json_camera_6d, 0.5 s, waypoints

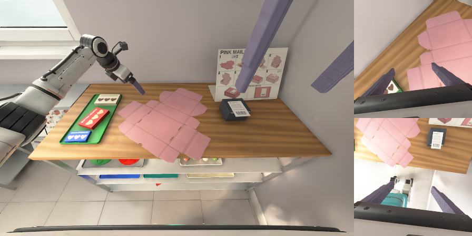R 180 -59 200, 0 67 74, 100 0 0, 128. L -238 -171 641, 15 27 95, 81 52 -27, 128. Base. Head 0 48. Camera 1355, 0 -67 -74
{"right": {"position": [0.180, -0.059, 0.200], "rotation": [-0.002, -0.744, 0.669, 1.000, 0.000, 0.002], "gripper": 0.128}, "left": {"position": [-0.238, -0.171, 0.641], "rotation": [0.570, -0.810, 0.139, 0.809, 0.523, -0.269], "gripper": 0.128}, "base": [0.000, 0.000, 0.000], "head": [-0.001, 0.839]}

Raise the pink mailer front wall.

{"right": {"position": [0.180, -0.059, 0.200], "rotation": [-0.002, -0.743, 0.669, 1.000, -0.001, 0.003], "gripper": 0.128}, "left": {"position": [-0.250, -0.159, 0.636], "rotation": [0.529, -0.825, 0.197, 0.831, 0.457, -0.317], "gripper": 0.128}, "base": [0.000, 0.000, 0.000], "head": [-0.002, 0.837]}
